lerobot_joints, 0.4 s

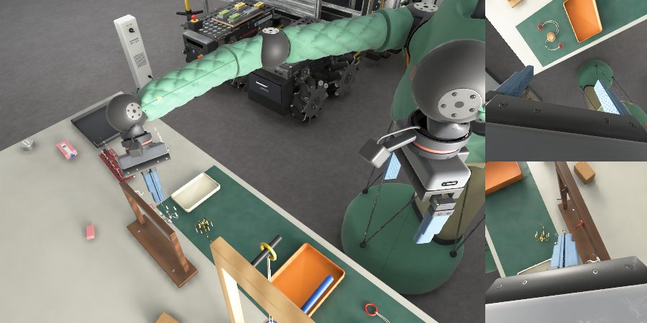R joints 95 -10 -85 36 -61 81 -73, 934 334 162, -19 52 -84, 88 46 9, 1. L joints 23 115 1 117 122 -100 25, 481 564 363, 0 0 -100, 0 -100 0, 110. Torso joints 494. Camera 717 864 788, 1 -70 -71, -99 7 -8
{"right_j1.pos": 94.8, "right_j2.pos": -9.8, "right_j3.pos": -84.6, "right_j4.pos": 36.4, "right_j5.pos": -61.1, "right_j6.pos": 81.0, "right_j7.pos": -73.3, "right_grip.pos": 1, "left_j1.pos": 23.0, "left_j2.pos": 115.3, "left_j3.pos": 0.6, "left_j4.pos": 116.7, "left_j5.pos": 122.3, "left_j6.pos": -100.1, "left_j7.pos": 24.6, "left_grip.pos": 100, "t1.pos": 494.4}

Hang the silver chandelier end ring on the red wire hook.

{"right_j1.pos": 94.9, "right_j2.pos": -12.0, "right_j3.pos": -84.5, "right_j4.pos": 32.0, "right_j5.pos": -61.0, "right_j6.pos": 81.9, "right_j7.pos": -75.3, "right_grip.pos": 4, "left_j1.pos": 23.0, "left_j2.pos": 115.3, "left_j3.pos": 0.6, "left_j4.pos": 116.7, "left_j5.pos": 122.3, "left_j6.pos": -100.1, "left_j7.pos": 24.6, "left_grip.pos": 100, "t1.pos": 494.4}
